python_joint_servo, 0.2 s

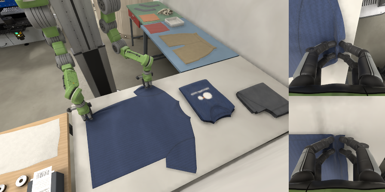R joints 5 -28 64 58 142 115 -33, 437 -231 15, 1 0 -100, -98 19 -1, 11, tips 18 -14 145, 18 13 145, -18 13 145, -18 -13 145. L joints 13 -24 49 75 42 -123 19, 412 274 14, 0 0 -100, -98 19 0, 5, tips 18 12 144, 18 -9 143, -18 -9 144, -18 9 144. Torso joints 758. Base. Camera 1043 -143 817, -53 33 -78, 54 84 -1
right.servo_j([0.091, -0.481, 1.109, 1.014, 2.474, 2.005, -0.569])
right.gripper.move(0.011)
right.move_thumb(0.018, -0.014, 0.145)
right.move_index(0.018, 0.013, 0.145)
right.move_middle(-0.018, 0.013, 0.145)
right.move_ring(-0.018, -0.013, 0.145)
left.servo_j([0.227, -0.423, 0.848, 1.303, 0.741, -2.143, 0.326])
left.gripper.move(0.005)
left.move_thumb(0.018, 0.012, 0.144)
left.move_index(0.018, -0.009, 0.143)
left.move_middle(-0.018, -0.009, 0.144)
left.move_ring(-0.018, 0.009, 0.144)
torso.move(0.758)
base.move(0.000, 0.000, 0.000)

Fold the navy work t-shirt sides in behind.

right.servo_j([0.091, -0.478, 1.104, 1.010, 2.477, 2.001, -0.567])
right.gripper.move(0.000)
right.move_thumb(0.018, -0.001, 0.140)
right.move_index(0.018, -0.005, 0.137)
right.move_middle(-0.018, -0.005, 0.137)
right.move_ring(-0.018, 0.005, 0.137)
left.servo_j([0.225, -0.420, 0.842, 1.301, 0.735, -2.134, 0.323])
left.gripper.move(0.000)
left.move_thumb(0.018, 0.002, 0.141)
left.move_index(0.018, 0.005, 0.138)
left.move_middle(-0.018, 0.006, 0.137)
left.move_ring(-0.018, -0.006, 0.138)
